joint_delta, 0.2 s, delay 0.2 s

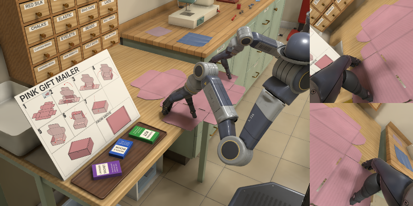R joints 57 47 -79 112 29 -90 41, 468 -199 820, -9 1 -100, 99 -6 -9, 96, tips 15 -12 123, 21 106 124, 3 106 126, -13 107 122, -28 104 102. L joints 54 39 -72 113 23 -94 36, 464 195 820, -10 -1 -100, -99 -7 10, 96, tips 15 12 123, 21 -106 124, 4 -105 125, -13 -107 122, -28 -104 102. Torso joints 496. Base. Camera -26 1155 1554, 45 -71 -54, -84 -54 0

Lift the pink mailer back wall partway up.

R406579586419577469491487t500515501i500485501m501499500r500485500l500489505 L429537537510512453544487t500485501i500515501m500501500r500515500l500511505 B500500500
